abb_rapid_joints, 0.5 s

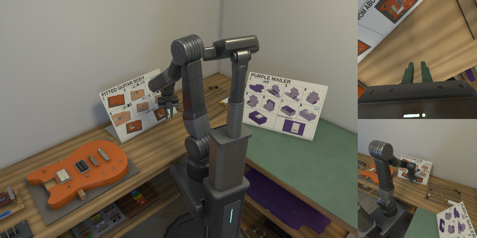R joints -14 18 109 0 53 29, 407 23 975, 0 0 -100, -25 -97 0, 17. Torso joints 453. Base. Camera -783 451 1869, 75 -31 -59, -40 -91 -4
MoveAbsJ [-14.4,18.1,109.3,0.2,52.5,28.7], vmax, fine, tool0;
g_MoveTo 16.8;
Set_torso [452.9];
Set_base [0.0,0.0,0.0];

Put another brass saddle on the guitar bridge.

MoveAbsJ [5.9,22.4,103.3,0.1,54.4,16.6], vmax, fine, tool0;
